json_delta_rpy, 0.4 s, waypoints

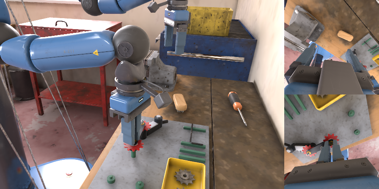R 454 -296 867, 0 0 -100, -49 -87 0, 12. L 575 47 1002, 0 0 -100, 29 -96 0, 94. Base. Camera 491 -740 1202, -3 89 -45, 100 4 2

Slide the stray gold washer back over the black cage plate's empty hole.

{"right": {"position": {"x": 0.2, "y": 0.0, "z": -2.3}, "rotation": {"roll": 0.0, "pitch": -0.1, "yaw": 0.0}, "grip": 0.23}, "left": {"position": {"x": -0.2, "y": 0.0, "z": 0.1}}}
